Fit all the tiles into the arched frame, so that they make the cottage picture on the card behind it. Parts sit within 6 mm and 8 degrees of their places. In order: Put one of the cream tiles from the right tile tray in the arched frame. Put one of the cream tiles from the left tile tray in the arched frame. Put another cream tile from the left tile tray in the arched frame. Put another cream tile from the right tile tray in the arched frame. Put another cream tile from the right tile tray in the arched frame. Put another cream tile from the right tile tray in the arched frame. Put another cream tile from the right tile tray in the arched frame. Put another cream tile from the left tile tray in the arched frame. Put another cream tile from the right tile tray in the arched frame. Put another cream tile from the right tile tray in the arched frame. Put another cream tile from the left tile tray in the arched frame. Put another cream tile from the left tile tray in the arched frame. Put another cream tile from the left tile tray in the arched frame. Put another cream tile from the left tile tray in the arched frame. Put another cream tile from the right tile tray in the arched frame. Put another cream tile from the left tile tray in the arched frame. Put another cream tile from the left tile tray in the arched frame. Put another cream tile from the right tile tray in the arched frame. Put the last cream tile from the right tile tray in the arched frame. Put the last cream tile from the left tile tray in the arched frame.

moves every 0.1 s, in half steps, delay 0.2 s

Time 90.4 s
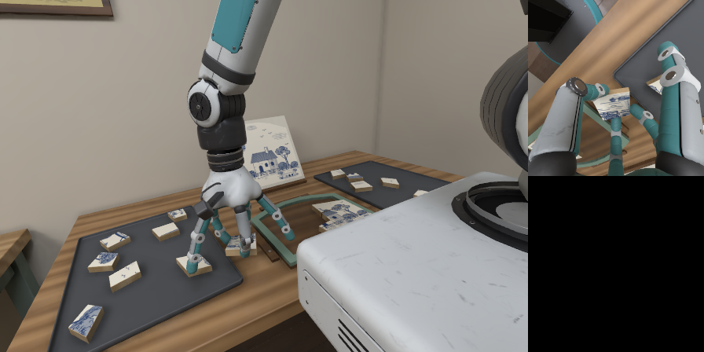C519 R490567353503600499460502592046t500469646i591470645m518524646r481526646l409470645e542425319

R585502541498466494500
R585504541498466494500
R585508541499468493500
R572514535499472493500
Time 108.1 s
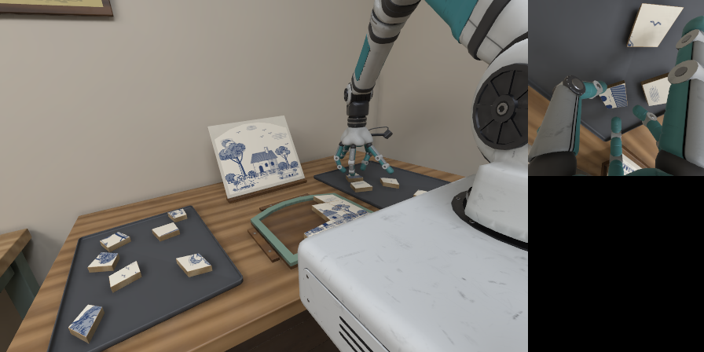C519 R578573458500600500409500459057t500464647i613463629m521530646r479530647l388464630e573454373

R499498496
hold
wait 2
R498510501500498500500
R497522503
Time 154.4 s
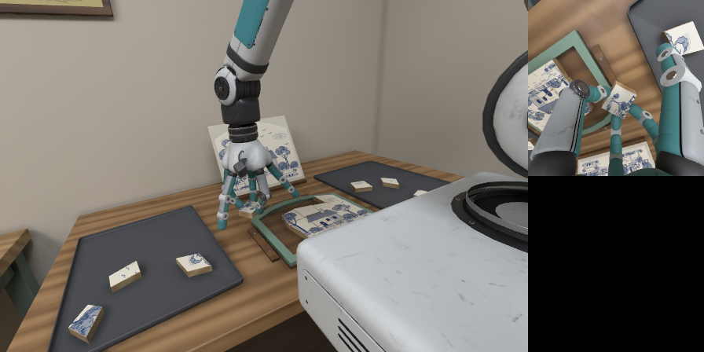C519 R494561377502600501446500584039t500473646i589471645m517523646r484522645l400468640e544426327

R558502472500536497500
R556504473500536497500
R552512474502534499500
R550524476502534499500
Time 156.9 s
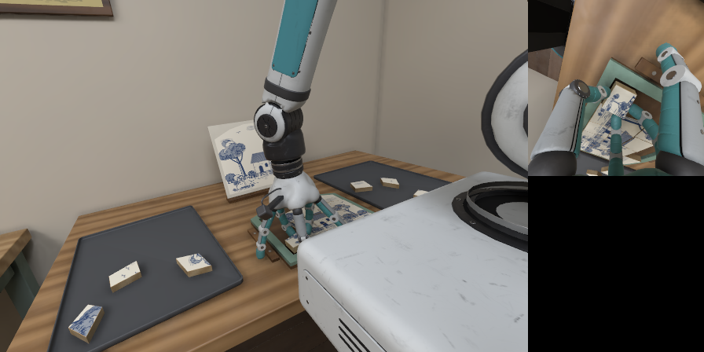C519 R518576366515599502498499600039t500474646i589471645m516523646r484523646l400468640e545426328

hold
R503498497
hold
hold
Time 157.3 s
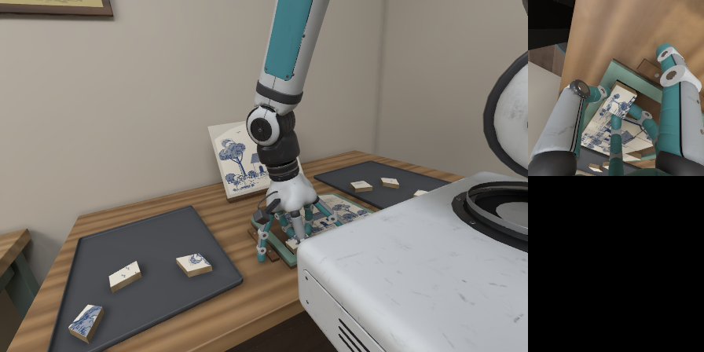C519 R518576365518598503498498600039t500474646i589471645m516524646r484523646l400468640e543426328

Rt500502499m498497498r502499499
Rt500499500m500499500r501500500
Rm500501500r500501500
Rt500499500m500501500r499501500
Rt500499500m500501500
Rt500499500m501501500r499502500
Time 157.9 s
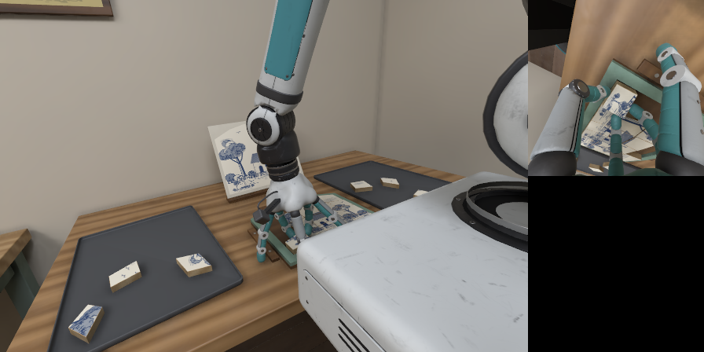C519 R518576365518598502498498600042t500473646i589471645m517525647r483523646l400468640e543426328

Rt500496500i507498497m502502500r498503500l496499497
R503496500t500495500i515495491r498503500l494498496
R503492500t500496501i515495491l495498496
R503486500i513496491m501501500r499501500l492497493
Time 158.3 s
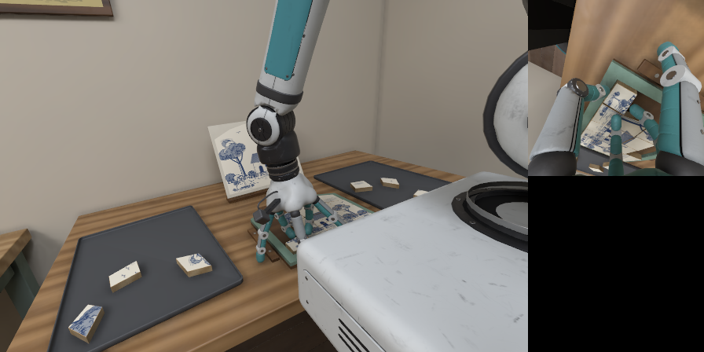C519 R518576365518598502498498600047t500470646i593470643m518526647r482526646l399467639e543426328

R510474502500504500500i510497492
R519464507501508502500t500498500i507498494m501501500r499501500l493498494
R541466517503514503500t500495500m503503500r497504500
R562472526502522506500m503503500l497499497
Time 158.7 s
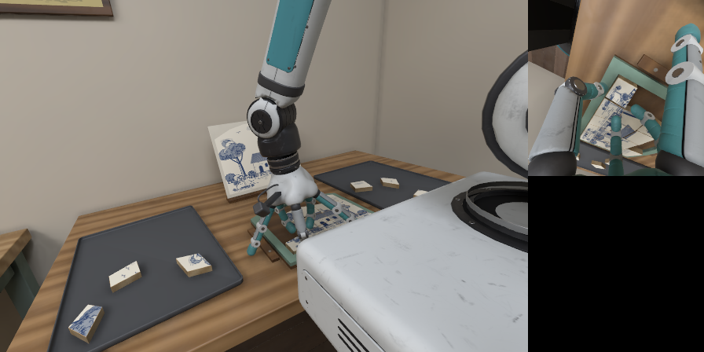C519 R519572365518598502500498600051t500467647i609465632m519527647r481527646l391465633e545425326

R577480534504528507500
R586488539504532507500r499501500
R590496541504536507500
R590498541504536507500
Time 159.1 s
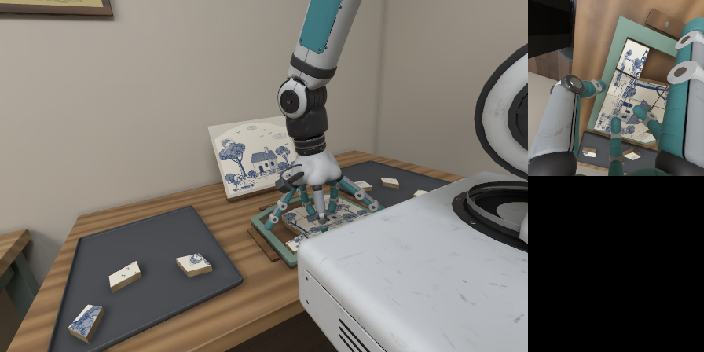C519 R533567372514599501518496598060t500462647i612464630m522530647r478531646l388464630e555422322

R590498541504534507500
R592498540504534507500
R592500540502536506500
R590500541502536506500
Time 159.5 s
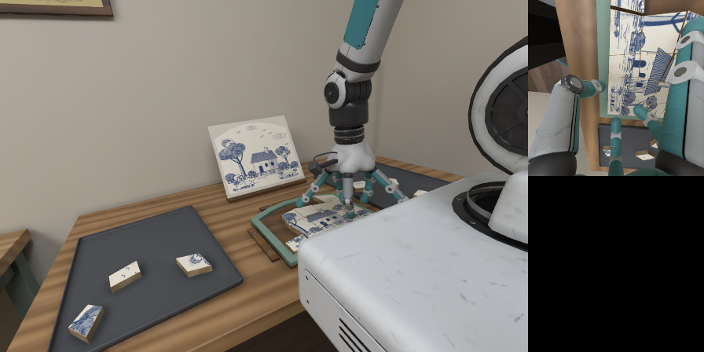C519 R552567381507600500544497590060t500462647i612464630m522530647r478531646l387463629e562421323

R589500542501536507500i500500499
R590500541500536506500
R592500543500534503500
R592500543501534502500
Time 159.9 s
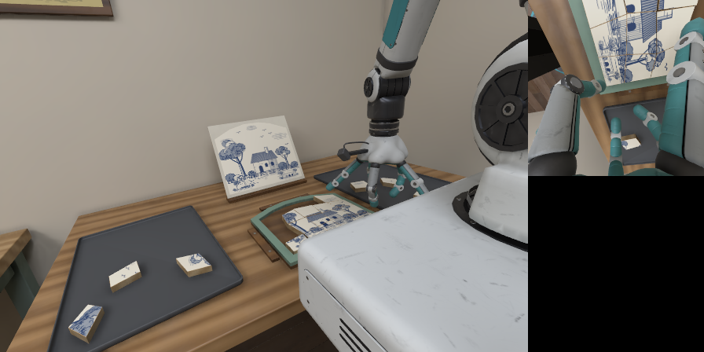C519 R574567391500600500569500572060t500462647i610464631m522530647r478531646l387463629e570423330

R590502541502536499500i502499498
R590504541500536497500i502499498
R590508541499536498500
R589514540500536500500i504499496
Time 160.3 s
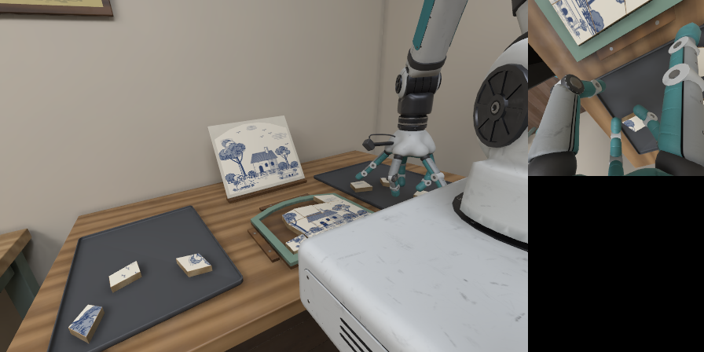C519 R594567401500600500586500551060t500462647i608465633m522530647r478531646l387463629e578427338

R577518534502530499500
R559518526502524499500
R538516517502516499500
R522514510500508497500
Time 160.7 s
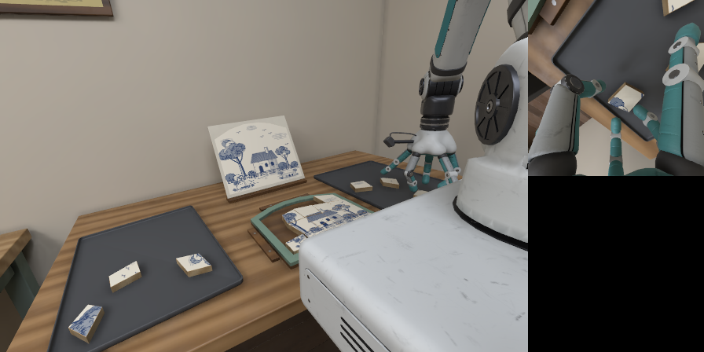C519 R610571408499600500595501531060t500462647i608465633m522530647r478531646l387463629e584431345

R510508502
hold
hold
hold
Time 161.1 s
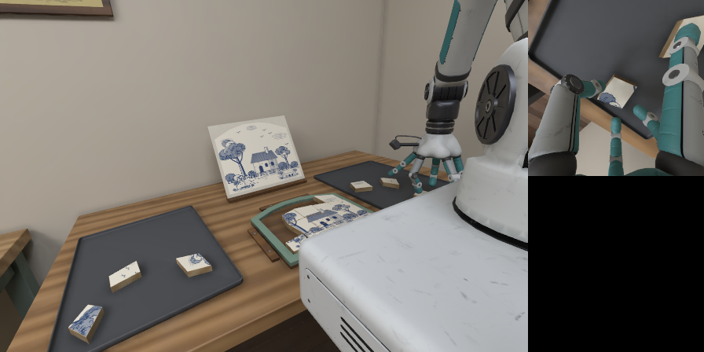C519 R614573410500600499597500526060t500462647i608465633m522530647r478531646l387463629e588434349

hold
hold
R496498498
hold
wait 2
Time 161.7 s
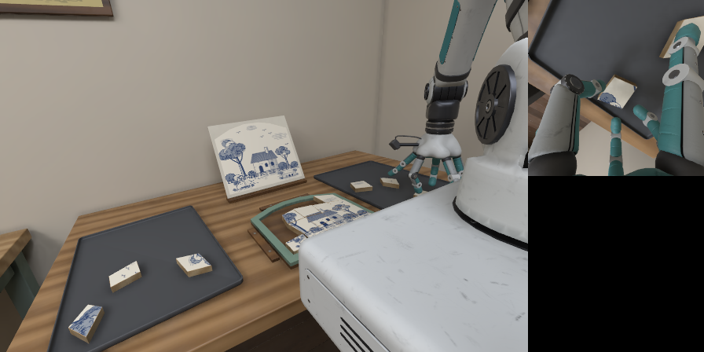C519 R614573410500600500597500526060t500462647i608465633m522530647r478531646l387463629e588434349

R500510497501500502500
R502522499
R500526500
R500520500t500502500m498498500r501499500
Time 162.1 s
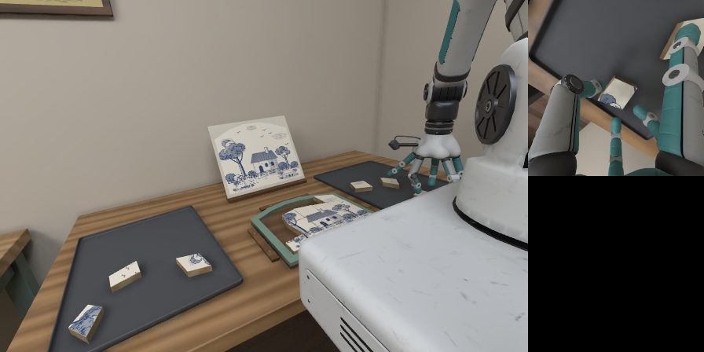C519 R614574410500600500597500526060t500462647i608465633m522530647r478531646l387463629e588434349

R499514498t500505500m497496500r503496500
R500506497t500505500m497496500
R500502497t500505500m497496500r503496500
Rt500505500m497496500r503496500
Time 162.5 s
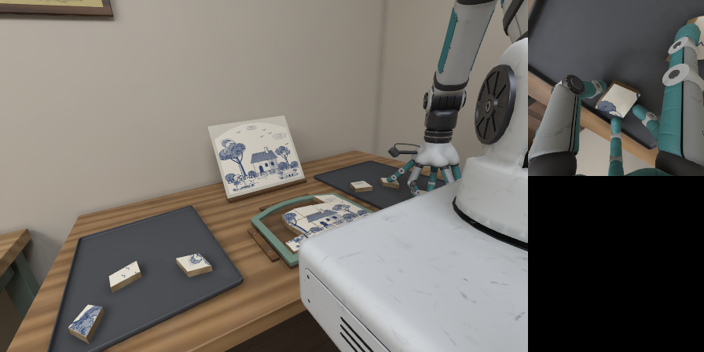C519 R614579410500600500597500526056t500464647i608465633m521529647r479530646l387463629e589437352

Rt500501500m499499500r500499500
R500498500t500504498i503499497m497497498r502498499l502501502
Rt500507497i499500500m496495497r503496498l506502505
R499492498i496501503
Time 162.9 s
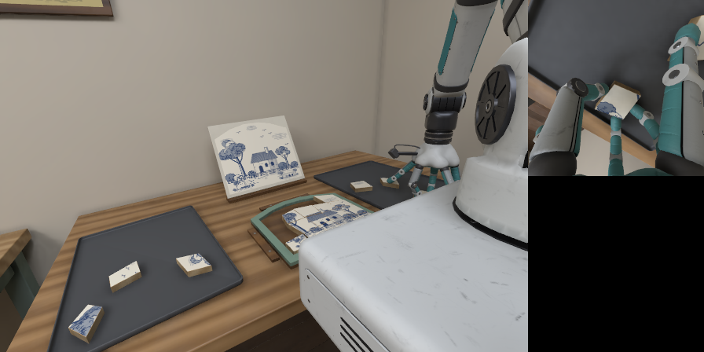C519 R614580410500600500597500526048t500468647i608465633m519526647r481526647l387463629e589437352

R499484498i495501504m497494498r504496498l506502505
R496470495i497501502l506502505
R489460493500502500500i499501501l506502505
R467456486i499500501m496494498r503496499l506502504
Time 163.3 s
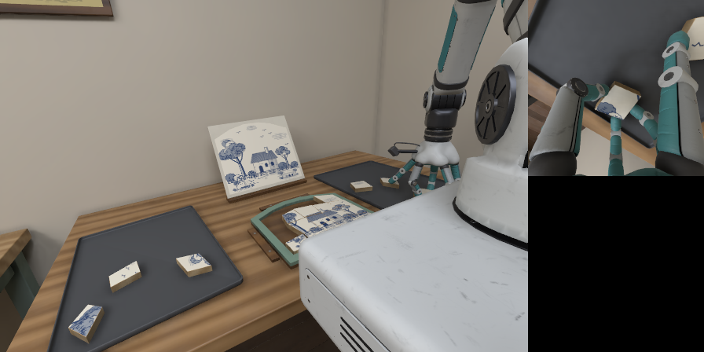C519 R613578410500600500597500526046t500470646i602467639m518525646r482525646l394466635e589436351

R445460479500502500500l506502504
R424470473l507502504
R409482467500502500500l507502504
R404490464500504500500l507502504
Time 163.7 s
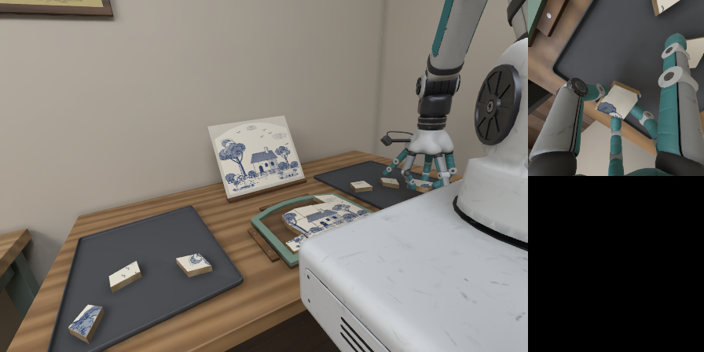C519 R605569407500600500597500524046t500470646i600467640m519525647r482525646l401468640e584431344

R402496465l506502503
R402498465498504501500
R404498464
R404498464500504500500
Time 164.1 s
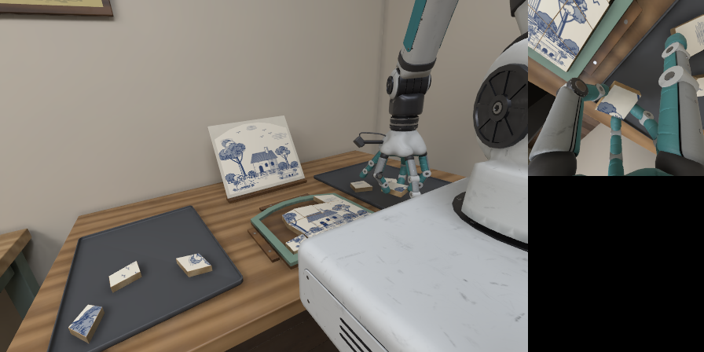C519 R583567400501600500597499522046t500470646i600467640m519525647r482525646l409470644e574426337

R402500465
R402500465498502501500
R402498465498504501500
R403498467
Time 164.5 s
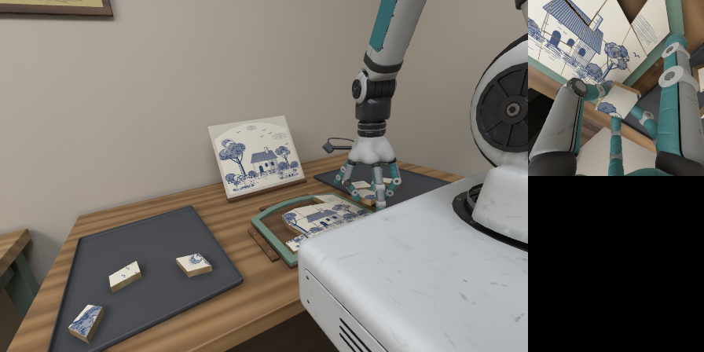C519 R561567392502600500598498520046t500470646i600467640m519525647r482525646l410471645e567424331

R402500465498504501500
R402500465
R403502467498502501500
R403504467500504500500
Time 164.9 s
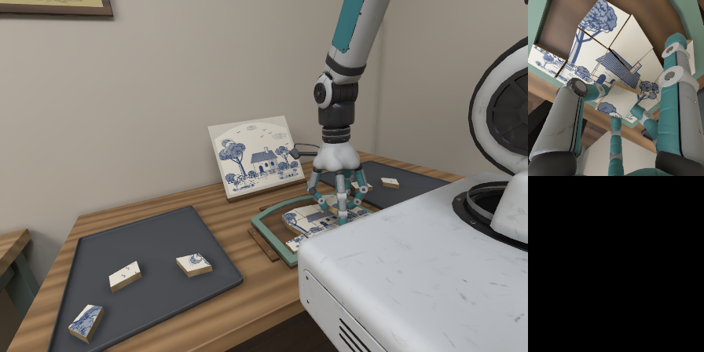C519 R537567383502600499599498517046t500470646i600467640m519525647r482525646l410471645e558423327

R406510467
R420514471498502501500
R438518480498502501500
R463520487
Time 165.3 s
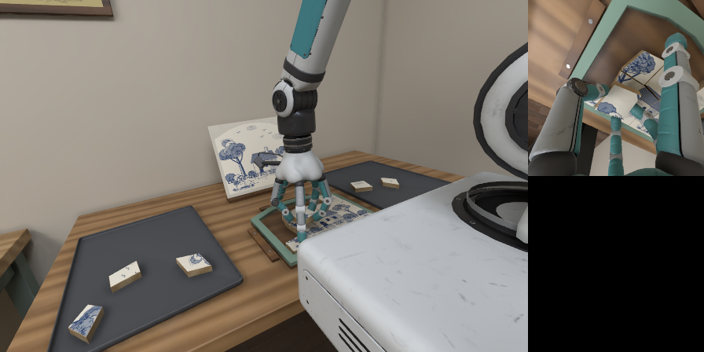C519 R519569377503600499599497515046t500470646i600467640m519525647r482525646l410471645e552424327

R482516494
R494508500
hold
hold
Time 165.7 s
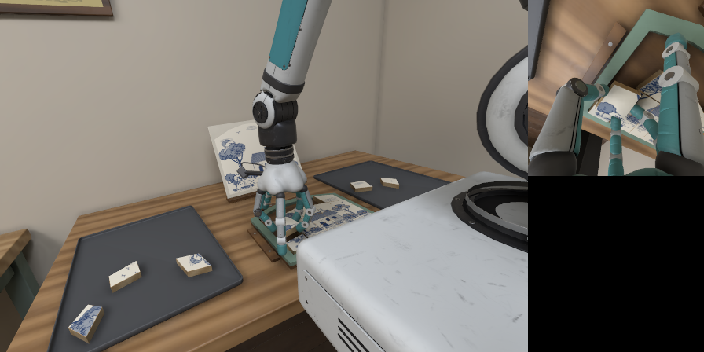C519 R511573374503600499599497514046t500470646i600467640m519525647r482525646l410471645e546426330

R503498497
R503500497
R502506499500502500500
R504510499
R504510499
